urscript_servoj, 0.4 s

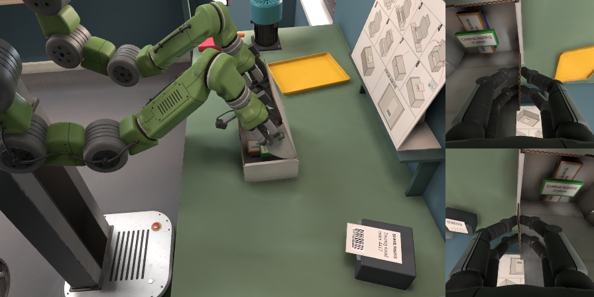R joints -12 -4 61 67 33 -114 -49, 625 -106 994, 51 3 -86, -11 99 -3, 0, tips 18 -8 146, 18 5 146, -18 7 146, -18 -6 146. L joints -11 -4 59 69 34 -115 -48, 624 111 995, 52 -2 -86, 9 100 3, 0, tips 18 6 146, 18 -7 146, -18 -6 147, -18 7 146. Torso joints 713. Base. Camera 518 -753 1633, -3 70 -72, 100 -4 -8
servoj([-0.2011, -0.0723, 1.0636, 1.1716, 0.5808, -1.9871, -0.8542]) # right
rq_move(255) # right
set_thumb([0.018, -0.008, 0.146]) # right
set_index([0.018, 0.005, 0.146]) # right
set_middle([-0.018, 0.007, 0.146]) # right
set_ring([-0.018, -0.006, 0.146]) # right
servoj([-0.1957, -0.0625, 1.0343, 1.2054, 0.5848, -2.0062, -0.8403]) # left
rq_move(255) # left
set_thumb([0.018, 0.006, 0.146]) # left
set_index([0.018, -0.007, 0.146]) # left
set_middle([-0.018, -0.006, 0.147]) # left
set_ring([-0.018, 0.007, 0.146]) # left
set_torso([0.713])
set_base([0.000, 0.000, 0.0000])

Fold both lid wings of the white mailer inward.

servoj([-0.2763, -0.2401, 1.0252, 1.3491, 0.3565, -1.7737, -0.6644]) # right
rq_move(254) # right
set_thumb([0.018, 0.010, 0.137]) # right
set_index([0.018, -0.018, 0.133]) # right
set_middle([-0.018, -0.015, 0.134]) # right
set_ring([-0.018, 0.016, 0.133]) # right
servoj([-0.2719, -0.2248, 0.9972, 1.3764, 0.3604, -1.8016, -0.6419]) # left
set_thumb([0.018, -0.010, 0.138]) # left
set_index([0.018, 0.014, 0.134]) # left
set_middle([-0.018, 0.019, 0.132]) # left
set_ring([-0.018, -0.016, 0.133]) # left
set_base([0.000, 0.000, -0.0001])
